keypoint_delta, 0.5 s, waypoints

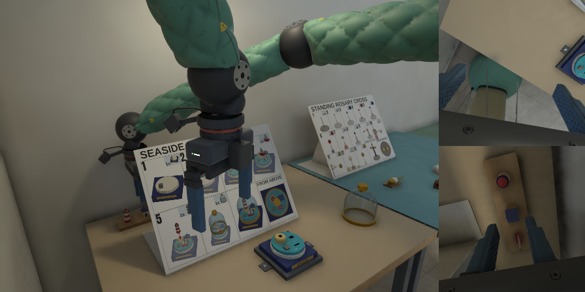R -249 404 764, 0 100 0, -51 0 86, 34. L -2 241 409, 0 100 0, 63 0 78, 110. Camera 490, -1 32 95, 100 4 0

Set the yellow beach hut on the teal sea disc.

R504552502499500501499500501 L500500500501500500500500500
